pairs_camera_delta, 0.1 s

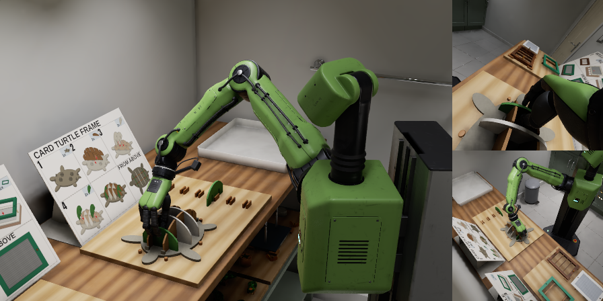R -180 213 1500, 4 93 36, -48 34 -81, 17, tips 15 31 124, 24 63 125, 7 63 125, -10 40 64. Base. Camera 872, 0 -92 -40

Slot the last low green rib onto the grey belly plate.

position x=+1 y=-12 z=-6 rotation rx=+0.1 ry=+0.0 rz=+0.1 grip=+1 thumb thumb_x=+0 thumb_y=+0 thumb_z=+0 index index_x=+0 index_y=+0 index_z=+0 middle middle_x=+0 middle_y=+0 middle_z=+0 ring ring_x=+0 ring_y=+0 ring_z=+1 | base forward=+0 left=+0 turn_left=+0.0
